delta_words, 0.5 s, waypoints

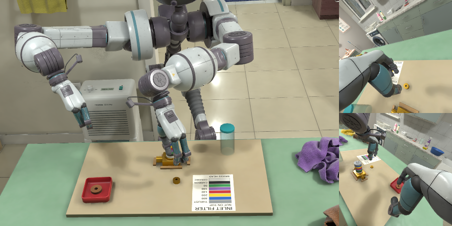R -360 902 1367, 21 97 8, 37 -1 -93, 30, tips 24 24 133, 25 93 135, 8 54 93. L -59 970 1243, 1 100 1, -57 0 82, 39, tips 22 -28 153, 34 -88 154, 9 -87 154. Camera 1103, -4 54 84, 100 8 0

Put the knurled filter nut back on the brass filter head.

R right 1 near 1 open 1t500500500i500500500m500500499 L right 1 down 76 near 1 tipnear 1 ccw 7 close 1t500499501i500500500m500500501
